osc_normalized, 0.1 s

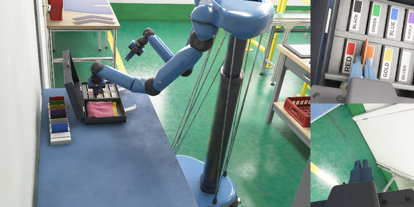R 522 -340 140, 57 0 -82, 82 0 57, 4. L 636 23 58, 15 -42 -89, -94 -34 0, 7. Base. Camera 139 1868 1102, 7 -86 -50, -99 -12 8

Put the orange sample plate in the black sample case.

[0.000, 0.000, 0.000, 0.000, 0.000, 0.000, 0.85, 0.001, 0.000, -0.012, 0.000, 0.000, 0.000, 0.89, 0.000, 0.000, 0.000]
